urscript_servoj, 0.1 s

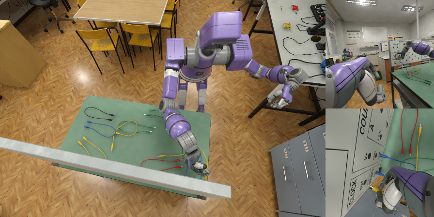R joints 91 11 -26 63 45 -83 144, 735 -65 205, 60 75 -27, 1 -35 -94, 0, tips 18 35 106, 19 55 109, 6 46 62, -11 44 56. L joints 12 46 53 120 106 -80 -2, 372 341 231, 22 -62 -75, -88 20 -42, 10, tips 17 -29 106, 17 -65 108, 6 -44 74, -10 -40 66. Torso joints 432. Base. Camera 813 -249 1018, -49 -3 -87, 2 100 -4
servoj([1.5826, 0.1982, -0.4581, 1.1069, 0.7811, -1.4533, 2.5076]) # right
rq_move(254) # right
set_thumb([0.018, 0.035, 0.106]) # right
set_index([0.019, 0.055, 0.109]) # right
set_middle([0.006, 0.046, 0.062]) # right
set_ring([-0.011, 0.044, 0.056]) # right
servoj([0.2169, 0.7985, 0.9243, 2.0919, 1.8517, -1.3940, -0.0362]) # left
rq_move(228) # left
set_thumb([0.017, -0.029, 0.106]) # left
set_index([0.017, -0.065, 0.108]) # left
set_middle([0.006, -0.044, 0.074]) # left
set_ring([-0.010, -0.040, 0.066]) # left
set_torso([0.432])
set_base([0.000, 0.000, 0.0000])

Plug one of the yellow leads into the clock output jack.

servoj([1.5939, 0.1945, -0.4577, 1.0883, 0.7855, -1.4621, 2.5052]) # right
set_thumb([0.020, 0.046, 0.100]) # right
set_index([0.022, 0.044, 0.102]) # right
rq_move(227) # left
set_middle([0.006, -0.043, 0.074]) # left
set_base([0.000, 0.000, -0.0001])
